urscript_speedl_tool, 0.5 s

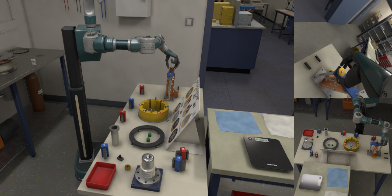R 190 581 1652, 0 98 -18, 100 1 5, 35, tips 15 22 124, 23 72 125, 6 72 125, -10 40 66, -21 39 59. Base. Camera 1601, 0 46 89, 100 0 0

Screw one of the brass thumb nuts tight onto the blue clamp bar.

speedl(in_tool([0.000, 0.000, -0.002, 0.04, 0.00, 0.20]), a=5)
rq_move(201)
set_thumb([0.000, 0.011, 0.000])
set_index([0.000, -0.014, 0.000])
set_middle([0.000, -0.009, 0.000])
set_ring([0.000, 0.000, 0.000])
set_little([0.000, 0.000, 0.000])
set_base([0.000, 0.000, 0.000])
